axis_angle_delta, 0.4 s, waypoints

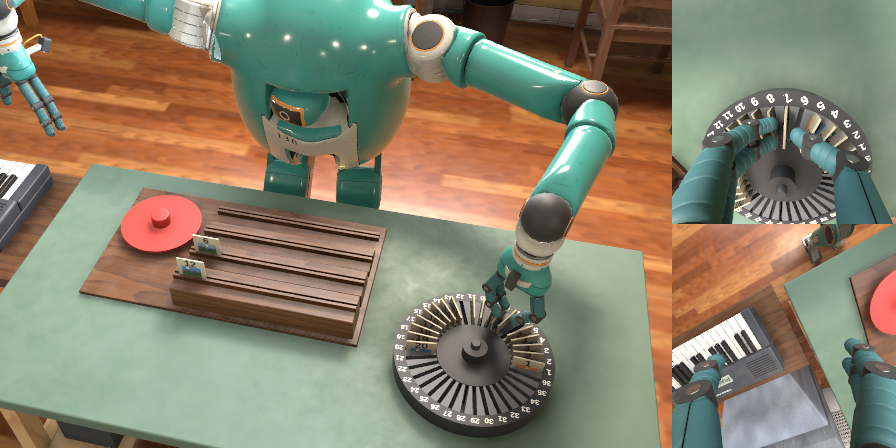R 272 -522 192, 0 0 -100, 48 88 0, 126, tips 0 -75 146, 12 74 147, -12 74 147. L 534 405 70, -4 -5 -100, 62 78 -7, 13, tips 0 16 145, 12 -15 147, -12 -15 146. Base. Camera 1322 217 1039, -70 -9 -71, -14 99 0

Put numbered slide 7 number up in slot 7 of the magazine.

right position: 0.0 0.0 0.0
left position: 0.0 -0.1 1.0; gripper: 1.8; thumb: 0.0 0.3 0.1; index: 0.0 -0.2 0.0; middle: 0.0 -0.3 0.0
base: 0.0 0.0 0.0
